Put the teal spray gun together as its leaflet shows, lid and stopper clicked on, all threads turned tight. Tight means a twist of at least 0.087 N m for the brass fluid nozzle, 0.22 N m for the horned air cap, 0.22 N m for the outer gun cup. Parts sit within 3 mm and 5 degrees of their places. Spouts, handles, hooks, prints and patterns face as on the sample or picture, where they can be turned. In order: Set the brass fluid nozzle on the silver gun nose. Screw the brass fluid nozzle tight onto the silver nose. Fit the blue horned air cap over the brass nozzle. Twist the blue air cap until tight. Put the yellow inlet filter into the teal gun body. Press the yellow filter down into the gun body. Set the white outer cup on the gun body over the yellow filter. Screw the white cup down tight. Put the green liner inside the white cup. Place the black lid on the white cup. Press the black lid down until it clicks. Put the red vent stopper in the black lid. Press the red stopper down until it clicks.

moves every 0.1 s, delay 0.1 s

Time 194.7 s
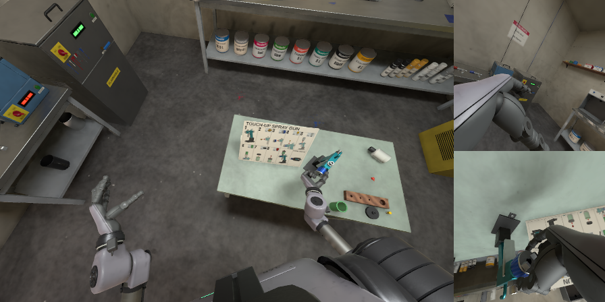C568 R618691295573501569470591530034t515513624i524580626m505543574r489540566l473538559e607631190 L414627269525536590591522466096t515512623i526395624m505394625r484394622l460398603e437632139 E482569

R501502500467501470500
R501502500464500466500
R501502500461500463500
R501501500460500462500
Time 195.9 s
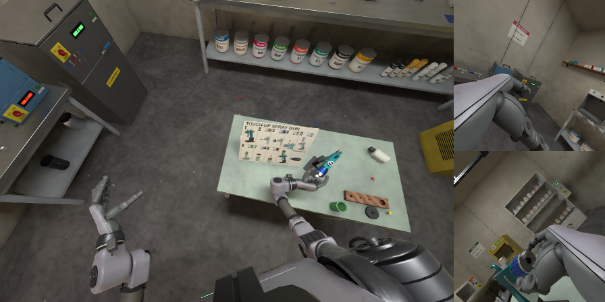C569 R619692294574499567560456433034t515513624i524580626m505544575r489540566l473538559e576651224 L414627269525536590591522466096t515512623i526395624m505394625r484394622l460398603e437632139 E482569

R502500499471500473500
R501501499481500483500
R500500499492500492500m500499499
hold
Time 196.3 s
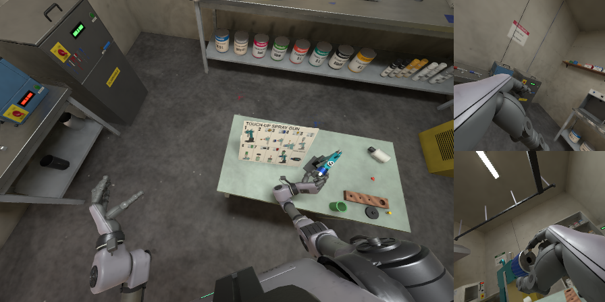C568 R619691294574498567542424451034t515513624i524580626m505544575r489540566l473538559e578651228 L414627269525536590591522466096t515512623i526395624m505394625r484394622l460398603e437632139 E482569

hold
hold
Rt500504500i500496500
Rt500505500i500495500
Ri500495500
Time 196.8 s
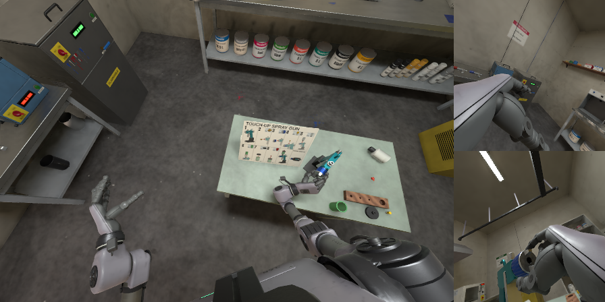C568 R619691294574498567542424451031t515515624i523578626m505543574r489540566l473538559e578651228 L414627269525536590591522466096t515512623i526395624m505394625r484394622l460398603e437632139 E482569

Rt500504500i499495500
Rt500503500i500494500
R500500500502500502500t500499500i500499500
R500500501509500509500t500503500i499495499
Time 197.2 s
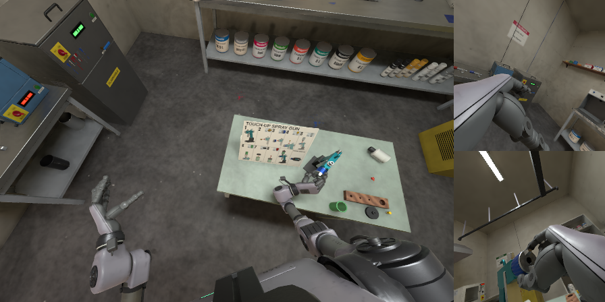C568 R619691294574498567545427448026t515517624i523575626m505543574r489540566l473538559e578651228 L414627269525536590591522466096t515512623i526395624m505394625r484394622l460398603e437632139 E482569

R500501501518500518500t500508499i499491498m500500497r500500497l500500498
R499501501528500527500t501510499i499490498
R499501501535500533500t501510499i499489498m500500497r500500497l500500498
R499500501539500536500t502510499i499489498m500500497r500500497l500500498
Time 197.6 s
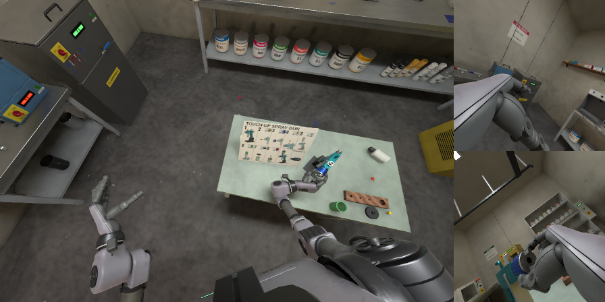C568 R619692294574499567565481427024t514519624i523574626m505543571r489540563l473538557e576651223 L414627269525536590591522466096t515512623i526395624m505394625r484394622l460398603e437632139 E482569

R499500501539501537500m500500497l500500498
R499500501540500538500m500500497r500500497l500500498
R499499501539500537500
R500498501539500537500m500500497r500501497l500501498
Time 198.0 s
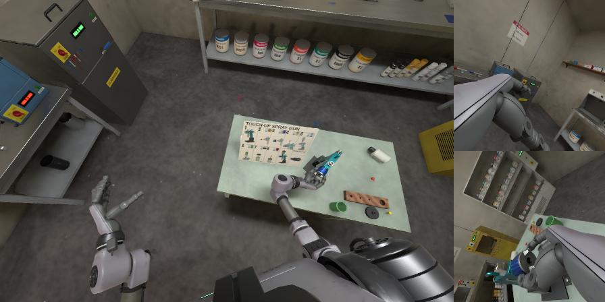C568 R619692295575501567552561440024t514518624i523573626m505543567r489540559l473538555e580649210 L414627269526536590591522466096t515512623i526395624m505394625r484394622l460398603e437632139 E482569

R500498501539500536500
R500498500539500536500m500500497r500501498l500501498
R501498500539500537500
R501498500536500535500m500501498r500501498l500501498
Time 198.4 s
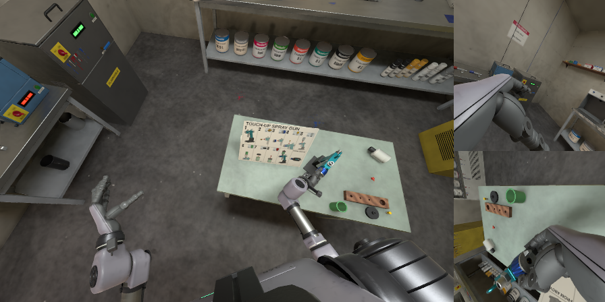C568 R618691295574502567512598483024t514519624i523573626m505543564r488542557l472539553e593642197 L414627269526536590591522465096t515512623i526395624m505394625r484394622l460398603e437632139 E482569

R501498500535500533500
R502498500531499529500
R502499499526499524500
R502499499523499520500
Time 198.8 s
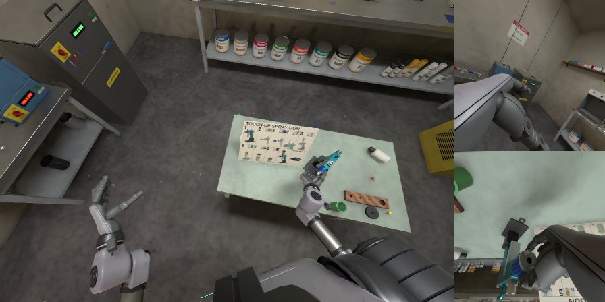C569 R618690295573503568469590529024t514519624i523574626m505544563r488542556l472540551e609629190 L414627269526536590591522465096t515512623i526395624m505394625r484394622l460398603e437632139 E482569

R502499500522499520500
R502500499521499520500
R502500499522500519500
R502500499522500519500
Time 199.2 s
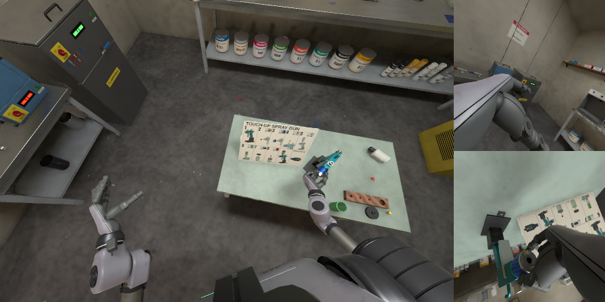C568 R618690295573503569443558558024t514519624i523574626m505544563r488542556l472540551e620621193 L414627269526536590591522466096t515512623i526395624m505394625r484394622l460398603e437632139 E482569

R502500499524499521500t504509499m500501500r500501500
R502500499527499524500
R502501499529499526500
R502501499533500530500
